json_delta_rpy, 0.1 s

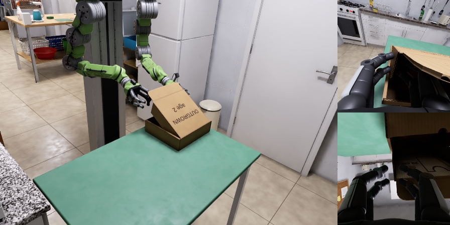R 459 -149 164, 94 0 -35, 1 100 4, 23, tips 18 -20 146, 18 19 146, -18 19 146, -18 -19 146. L 530 95 137, 95 -1 -32, 4 -99 15, 1, tips 19 11 145, 18 -6 145, -18 -13 146, -18 3 145. Base. Camera 1304 -947 747, -57 67 -48, 73 68 7

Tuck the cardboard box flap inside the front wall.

{"right": {"position": {"x": -7.6, "y": -1.8, "z": 3.6}, "rotation": {"roll": -2.9, "pitch": 1.0, "yaw": 1.2}}, "left": {"grip": 0.00}}
